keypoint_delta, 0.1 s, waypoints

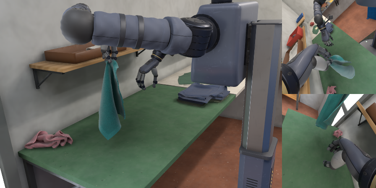R 18 394 1282, 1 100 0, -90 1 -43, 41, tips 15 19 124, 21 75 125, 4 75 125, -13 75 122, -28 77 110. L -143 218 1098, 0 100 -1, -64 0 -77, 0, tips 19 -47 120, 22 -61 126, 6 -60 126, -13 -52 122, -28 -54 110. Base. Camera 647, -2 32 95, 100 5 0

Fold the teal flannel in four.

R500499500504500502496500498t499500500i500500500m500500500r500500500l500500500 L500500500499501500499501500t501471482i497527487m499513493r500500500l500500500 B500500500
